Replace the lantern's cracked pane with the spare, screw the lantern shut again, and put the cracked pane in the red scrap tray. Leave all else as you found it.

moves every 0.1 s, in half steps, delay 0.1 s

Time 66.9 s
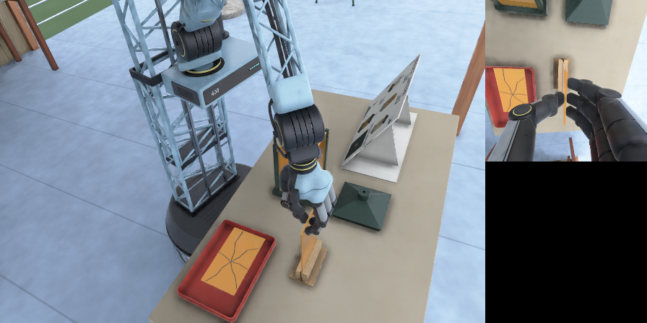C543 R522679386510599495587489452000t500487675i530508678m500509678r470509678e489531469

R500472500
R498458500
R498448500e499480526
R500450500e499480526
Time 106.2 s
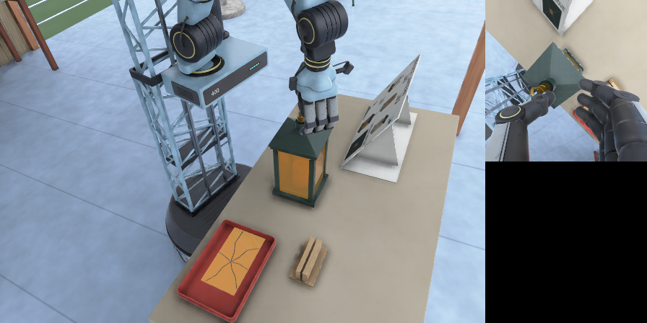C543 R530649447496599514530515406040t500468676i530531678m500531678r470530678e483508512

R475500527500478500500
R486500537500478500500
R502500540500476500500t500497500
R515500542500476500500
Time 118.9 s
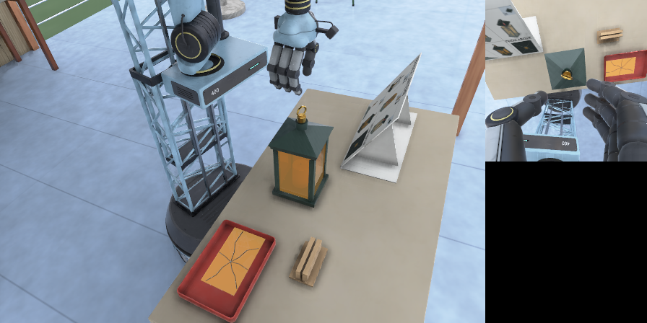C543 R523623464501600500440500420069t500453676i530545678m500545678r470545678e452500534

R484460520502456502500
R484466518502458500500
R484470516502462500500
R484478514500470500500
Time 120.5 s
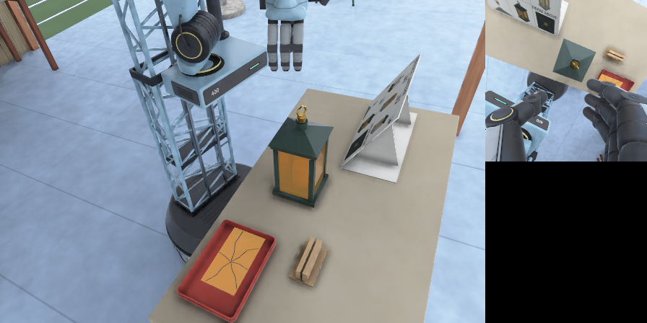C543 R518612470500600500483500402069t500453676i530545678m500545678r470546678e436500539

hold
hold
hold
hold
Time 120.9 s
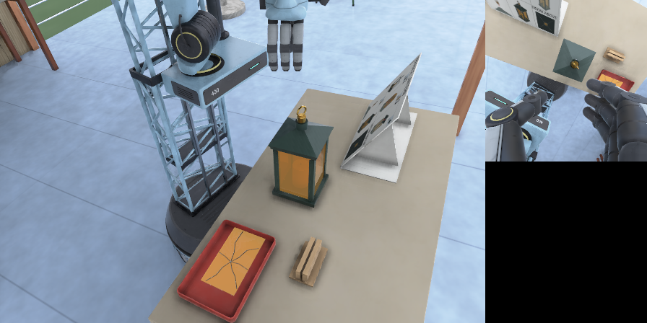C543 R518612470500600500483500402069t500453676i530545678m500545678r470546678e436500539

done
